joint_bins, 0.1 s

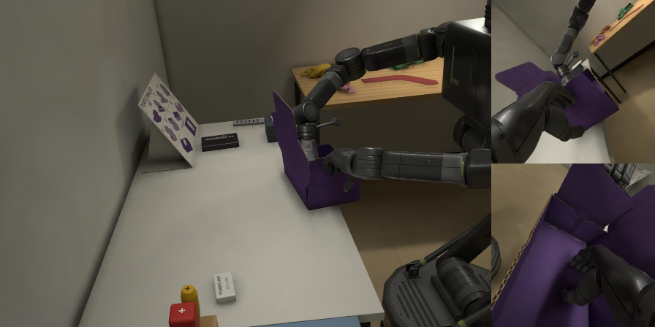R joints 77 24 -97 71 110 -45 -50, 518 -27 817, 0 0 -100, 12 99 0, 51, tips 15 13 124, 21 80 125, 4 78 125, -12 80 121, -27 82 109. L joints 65 58 -76 96 134 -44 -76, 462 150 921, 13 -42 -90, -12 89 -43, 47, tips 13 -14 125, 21 -79 125, 4 -73 124, -13 -79 121, -27 -82 109. Torso joints 301. Base. Camera 725 1232 1546, 0 -89 -45, -99 5 -10

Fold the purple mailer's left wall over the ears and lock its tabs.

128 128 128 128 128 128 128 97 128 128 128 128 128 128 128 128 128 128 128 128 128 128 128 119 123 134 124 133 130 114 132 128 128 128 128 128 128 128 127 129 128 128 128 128 128 128 128 128 128 128
